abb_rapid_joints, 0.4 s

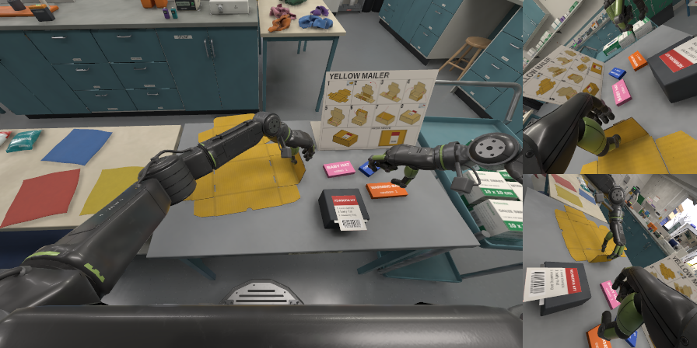R joints 59 86 -74 105 115 -42 -47, 424 -356 958, 6 9 -99, 64 76 10, 27, tips 16 18 107, 16 76 108, 6 43 74, -10 40 66, -22 39 60. L joints 63 -1 -70 52 80 -48 -33, 555 -147 885, 3 -14 -99, -30 94 -14, 29, tips 15 -25 124, 21 -69 125, 4 -69 125, -13 -70 121, -28 -72 109. Torso joints 471. Base. Head 0 54. Camera 97 -4 1430, 58 0 -81, 0 -100 0
T_ROB_R: MoveAbsJ [59.5,85.8,-73.9,104.8,115.4,-42.4,-47.0], vmax, fine, tool0;
T_ROB_R: g_MoveTo 27.3;
T_ROB_R: Set_thumb [15.5,17.5,106.6];
T_ROB_R: Set_index [16.2,76.4,107.7];
T_ROB_R: Set_middle [6.2,43.2,74.1];
T_ROB_R: Set_ring [-9.7,40.3,66.4];
T_ROB_R: Set_little [-21.5,39.0,59.6];
T_ROB_L: MoveAbsJ [62.6,-1.1,-70.1,51.6,80.0,-47.7,-33.2], vmax, fine, tool0;
T_ROB_L: g_MoveTo 29.4;
T_ROB_L: Set_thumb [15.1,-24.5,124.2];
T_ROB_L: Set_index [20.6,-68.7,125.3];
T_ROB_L: Set_middle [4.0,-69.1,125.2];
T_ROB_L: Set_ring [-12.8,-69.9,121.5];
T_ROB_L: Set_little [-27.7,-72.1,109.2];
Set_torso [470.8];
Set_base [0.0,0.0,0.0];
Set_head [-0.1,54.1];

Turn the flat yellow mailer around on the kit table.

T_ROB_R: MoveAbsJ [59.5,85.9,-73.8,104.8,115.4,-42.5,-47.0], vmax, fine, tool0;
T_ROB_R: Set_thumb [15.6,17.6,106.7];
T_ROB_R: Set_index [16.2,76.5,107.7];
T_ROB_R: Set_middle [6.9,43.8,74.4];
T_ROB_R: Set_ring [-9.8,40.6,66.2];
T_ROB_R: Set_little [-21.0,38.3,59.7];
T_ROB_L: MoveAbsJ [62.7,-1.9,-76.7,46.8,88.0,-42.1,-38.7], vmax, fine, tool0;
T_ROB_L: Set_thumb [15.2,-24.0,124.4];
T_ROB_L: Set_index [20.5,-68.9,125.4];
T_ROB_L: Set_middle [4.0,-68.5,124.8];
T_ROB_L: Set_ring [-12.8,-69.4,121.5];
T_ROB_L: Set_little [-27.6,-71.4,109.0];
Set_base [0.2,0.2,0.0];
